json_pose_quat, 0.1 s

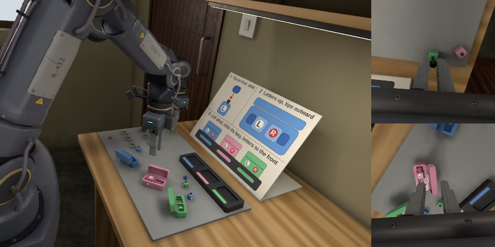R 436 -60 116, 0 0 -100, 73 69 0, 24. L 634 203 52, 0 0 -100, -5 100 0, 11. Base. Camera 131 -673 531, 49 76 -43, 87 -48 13
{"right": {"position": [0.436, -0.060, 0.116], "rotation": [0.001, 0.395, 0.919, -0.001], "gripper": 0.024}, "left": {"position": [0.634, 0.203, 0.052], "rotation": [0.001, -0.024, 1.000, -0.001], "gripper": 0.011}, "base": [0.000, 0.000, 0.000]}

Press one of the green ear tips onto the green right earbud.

{"left": {"position": [0.632, 0.202, 0.044], "gripper": 0.005}}
